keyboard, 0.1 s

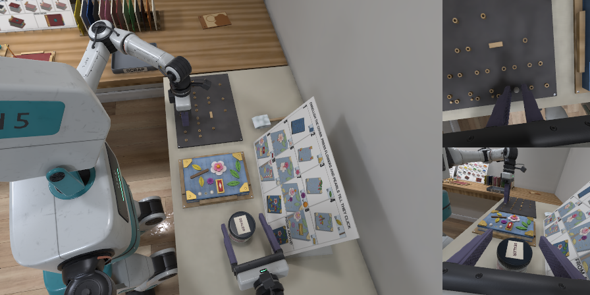R 90 803 201, -26 31 92, 96 0 28, 105. L -108 864 610, 0 100 0, 16 0 -99, 24. Base. Camera 898, 3 87 49, 100 -3 0

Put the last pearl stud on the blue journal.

L> f4
